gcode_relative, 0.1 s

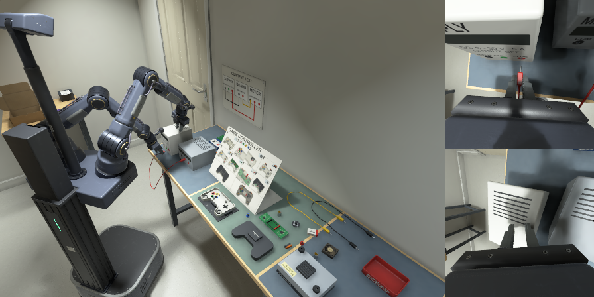R 539 -280 173, 21 33 -92, -32 -86 -39, 22. L 427 -197 45, 43 -12 -89, -59 -79 -18, 11. Base. Camera -744 -1025 980, 78 28 -56, 32 -95 -2

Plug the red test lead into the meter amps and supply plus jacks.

T1 G91 G1 X0.0 Y0.0 Z0.0 A0.0 B0.0 C0.0 S22.9
T2 G91 G1 X0.8 Y-1.2 Z0.8 A0.0 B0.0 C0.0 S0.2
